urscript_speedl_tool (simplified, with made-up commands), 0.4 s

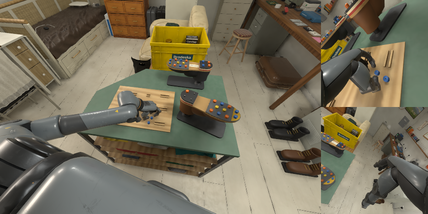R 477 86 229, 0 100 0, 36 0 93, 96, tips 17 -13 122, 29 106 123, 6 107 125, -18 107 121. L -54 607 393, -2 100 0, -83 -2 -55, 14, tips 17 -25 107, 26 -67 109, 6 -44 75, -13 -41 66. Base. Head 21 53. Camera 1367, 0 79 61, 100 0 0

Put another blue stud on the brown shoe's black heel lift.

right: speedl(in_tool([0.000, 0.000, 0.000, 0.00, 0.00, 0.00]), a=5)
right: rq_move(0)
right: set_thumb([0.000, 0.000, 0.000])
right: set_index([0.000, 0.000, 0.000])
right: set_middle([0.000, 0.000, 0.000])
right: set_ring([0.000, 0.000, 0.000])
left: speedl(in_tool([0.000, -0.005, 0.005, 0.01, 0.01, 0.01]), a=5)
left: rq_move(218)
left: set_thumb([0.000, 0.000, 0.000])
left: set_index([0.000, 0.000, 0.000])
left: set_middle([0.000, 0.000, 0.000])
left: set_ring([0.000, 0.000, 0.000])
set_base([0.000, 0.000, 0.000])
set_head([0.00, 0.00])
